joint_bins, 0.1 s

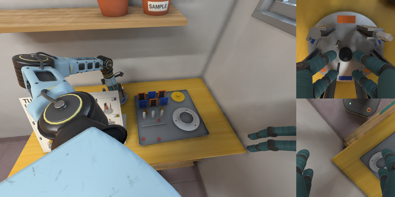R joints -46 147 65 110 -56 80 139, 401 -99 1161, 0 0 -100, -29 96 0, 112, tips 19 -66 131, 19 66 131, -19 66 131, -19 -66 131. L joints 94 103 -119 84 -88 64 -119, 281 629 891, 0 0 -100, -15 -99 0, 25, tips 19 19 131, 19 -22 132, -19 -22 131, -19 19 131. Torso joints 772. Base. Head 49 50. Camera 102 60 1468, 42 49 -77, 76 -65 0

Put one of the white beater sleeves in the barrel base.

128 128 128 128 128 128 128 255 128 128 128 128 128 128 128 128 128 128 128 128 128 128 128 128 128 128 128 53 128 128 128 128 129 128 128 129 128 128 128 128 128 128 128 128 128 128
